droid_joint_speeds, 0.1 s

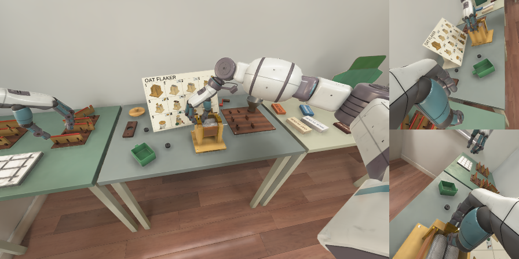R joints 94 69 -66 102 107 -65 -44, 681 -341 134, 0 0 -100, 35 94 0, 15, tips 21 39 153, 30 75 154, 5 75 154. L joints 120 49 -88 89 112 -63 -36, 791 182 224, 0 0 -100, -33 95 0, 48, tips 21 -24 153, 30 -92 155, 6 -92 154. Torso joints 431. Base. Head -30 41. Camera 211 -43 564, 65 -38 -66, -51 -86 0

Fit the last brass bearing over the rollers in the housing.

[0.00, 0.00, 0.00, 0.00, 0.00, 0.00, 0.00, 1.00, -0.002, -0.028, 0.006, 0.006, 0.016, 0.008, -0.002, 0.010, 0.007, 0.00, 0.00, 0.00, 0.00, 0.00, 0.00, 0.00, 0.60, 0.000, 0.000, 0.000, 0.000, 0.000, 0.000, 0.000, 0.000, 0.000, 0.000, 0.000, 0.000, 0.00, 0.00, 0.00]
